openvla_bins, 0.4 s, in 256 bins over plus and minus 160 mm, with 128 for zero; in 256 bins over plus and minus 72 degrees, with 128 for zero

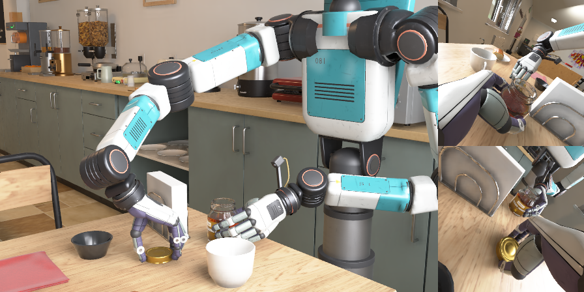R -124 218 1081, 0 98 19, 91 -8 41, 51, tips 15 15 122, 22 81 123, 4 81 123, -12 73 120, -28 75 108. L 9 172 1163, -88 37 31, 25 -19 95, 62, tips 15 -8 123, 21 -84 123, 4 -85 123, -12 -83 119, -28 -79 107. Camera 437, 0 -98 -19

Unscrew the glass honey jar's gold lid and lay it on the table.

128 127 128 128 128 128 146 126 102 136 128 148 131 127 139 130 128 130 128 128 130 128 128 128 128 128 128 128 176 129 150 133 128 111 130 129 122 129 128 123 128 127 123 127
